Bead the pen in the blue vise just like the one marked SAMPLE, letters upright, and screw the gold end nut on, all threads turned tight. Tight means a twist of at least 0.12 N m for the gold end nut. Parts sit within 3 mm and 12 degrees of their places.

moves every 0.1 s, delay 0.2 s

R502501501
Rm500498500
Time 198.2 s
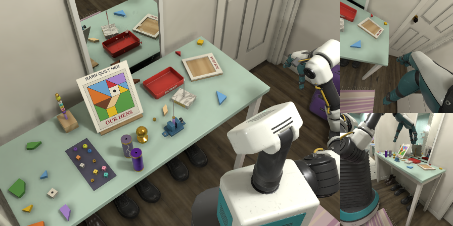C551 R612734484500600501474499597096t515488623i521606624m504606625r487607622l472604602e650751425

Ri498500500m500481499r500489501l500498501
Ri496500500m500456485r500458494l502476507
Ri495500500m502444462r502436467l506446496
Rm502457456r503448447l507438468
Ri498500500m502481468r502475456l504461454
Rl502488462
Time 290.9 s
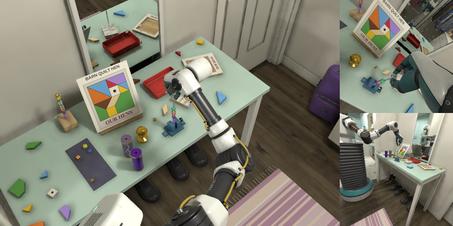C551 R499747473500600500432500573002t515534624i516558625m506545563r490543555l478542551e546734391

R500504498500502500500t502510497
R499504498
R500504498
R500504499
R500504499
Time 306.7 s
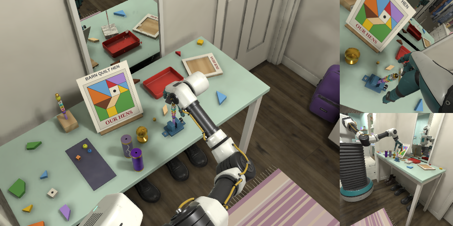C551 R499763474500600499439500579070t516489624i515605624m506544574r490540566l479539559e547740387

R500490498t500514501i500483502
R500475498t500517502
R494464497501498500500t500516501i500485501
R481466494501495500500t500512500i500489500
R467479490500491500500t500512500i500489500
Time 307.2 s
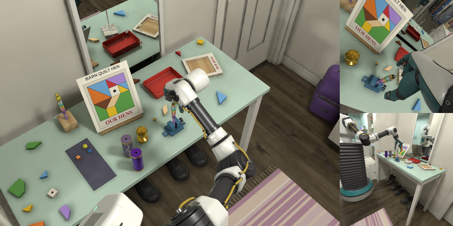C551 R498753473500600500438500578046t515505625i515588626m506544574r490540566l479539559e546738389

R455495487500488500500t500514500i500489500
R448507485500487500500t500512500i500489500
R446512484500486499500t500509500i500490500
R447513484500486499500t500507500i500494500
R448514484500486500500t500502500i500496500
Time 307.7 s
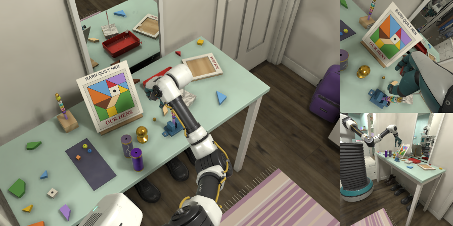C551 R476753468500600500424500565022t515521625i515573626m506543574r490540566l479539559e525746392

R449515485500486500500
R450517485500486500500t500503499i500493499m500500499r500500499
R450519485500486500500t500502500i500499500m500500501r500499500
R450521485500486500500t500504499i500496499m501500500r500500499
R450521485501486500500t500500501i500502500m500500501r500500501
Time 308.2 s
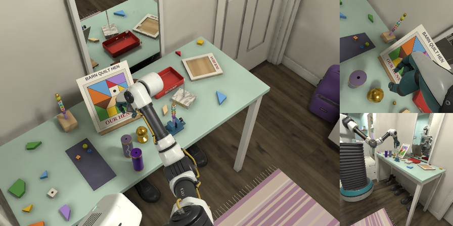C551 R450762461501600500410501544015t515525624i516566625m506543573r490540566l479539559e500752389

R452523485501486500500
R453523486501486501500t500499500i499502500
R452525486500486501500
R453525486500486500500
R454525486501487500500
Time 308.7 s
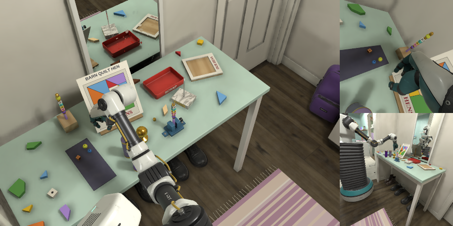C551 R425775454500600500402500519015t515525624i515568625m506543574r490540566l479539559e480751384

R461524488501489500500
R473522491501492500500
R485516495501495501500
R495507497
R499500498
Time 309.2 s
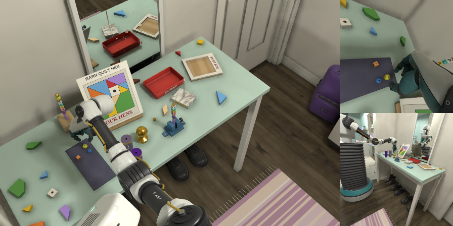C551 R407788450500600501400500501015t515525624i515568625m506543574r490540566l479539559e468744382

hold
hold
R500509498499501500500
R500520498
R500521498
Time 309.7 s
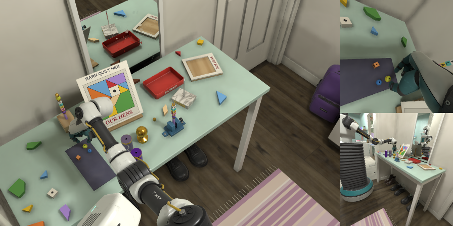C551 R407790450500600500400500502015t515525624i515568625m506543574r490540566l479539559e468744382

R500514499
R500506499
hold
hold
Rt500504500i500496500
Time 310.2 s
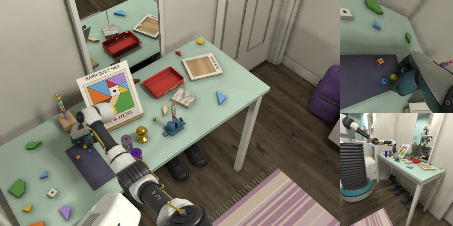C551 R407797450500600500400500502015t515525624i515568625m506543574r490540566l479539559e468744382

hold
Rt500504500
Rt500504500i501495500
Ri501495500
Rt500503500i501494500
Rt499503500i500493499
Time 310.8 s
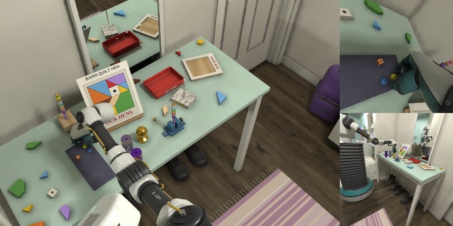C551 R407797450499600500400499502009t515531624i515566626m506543574r490540566l479539559e468744382

R501499498500500499500t499503500i500492499
Rt500503500i500494499
Rt501503499i501494498m500500499r500500499
Rt501506498i501491497m500500497r500500497l501501498
hold
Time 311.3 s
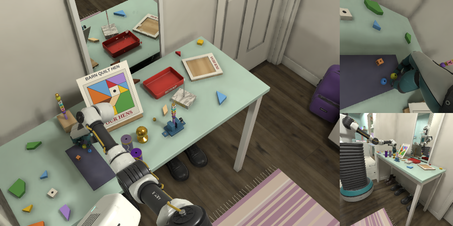C551 R407797450500600500400500502005t515532625i515563626m506543574r490540566l479539559e468744382

Rt500508498i501492498m500500497r500500497l501500497
Rt500507498m500500497r500500497l500500498
Rm500500497r500500497l500500498
Rm500500497r500500497l500500498
hold
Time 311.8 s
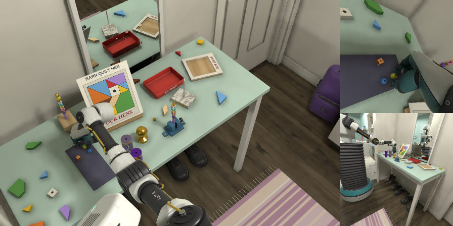C551 R407797450500600500400500502004t515533624i515561626m506544570r490540562l479539556e468744382

R501497499m500500497r500501497l500501498
R506483500500501500500
R512468502500504500500
R526461505500508500500m500501498r500501499l500501499
R539464508500511500500
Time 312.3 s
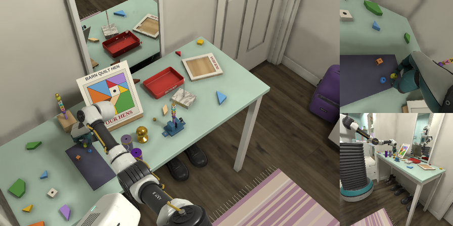C551 R410789451500600500400500506003t515533624i515560626m506544566r490541558l479540553e470746382

R548466511500513500500
R548467512500514500500
R548468512500515500500
R548469511499514500500
R549470511499514500500
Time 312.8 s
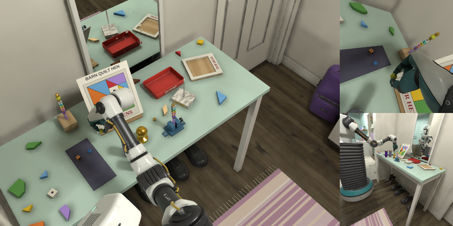C551 R432774456500600501404500527004t515533624i515560626m506545565r490542558l478541552e486753384

R549471512500514499500
R550473512500514499500
R551474512500514500500
R552476512499514500500
R553476512500514500500
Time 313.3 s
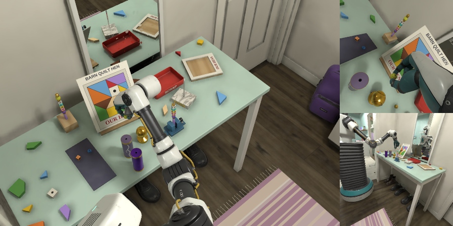C551 R461759463500600500415500553004t515533624i515560626m506545565r490542558l478541552e508751390

R552478512500514500500
R552479512500514500500
R553480513500514500500
R551481512500513500500
R541485509500511500500
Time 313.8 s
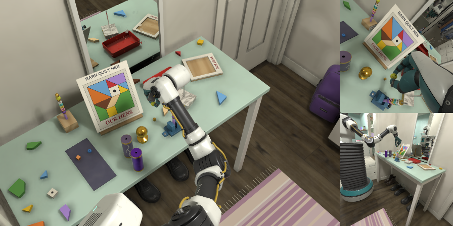C551 R485750470500600500429500571004t515533624i515560626m506545565r490542558l478541552e534742392

R530488506500508500500
R516493503
R505496500500502499500
hold
hold
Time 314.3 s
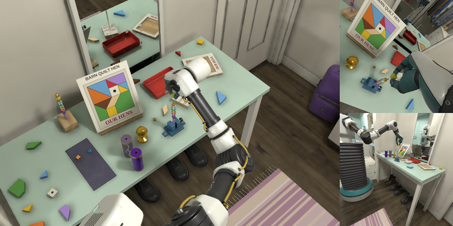C551 R499745473500600500439500579004t515533624i515560626m506545565r490542558l478541552e545734391

R500499499
R500501499
R500503498
R500504498
R501504498
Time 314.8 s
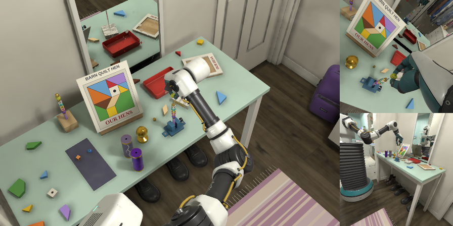C551 R499747473500600500439501579004t515534624i515560626m506545565r490542558l478541552e545735391

R501504498
R500504498
R500504498
R500503498
R500503498
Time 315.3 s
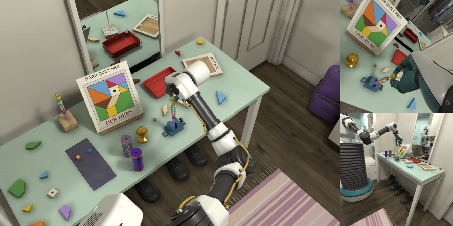C551 R499750473500600500439501579004t515534624i515560626m506545565r490542558l478541552e547735390

R500504499
R500498499
hold
hold
hold
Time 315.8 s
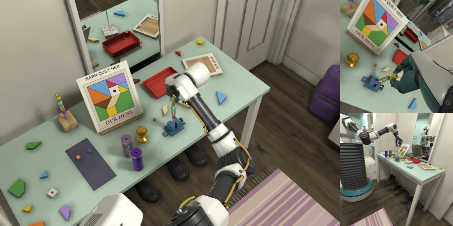C551 R499750473500600500439501579003t515534624i516560625m506545565r490542558l478541552e547735389

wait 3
R499497498
R499495497
R499497497
R499501498500500501500
R499504498
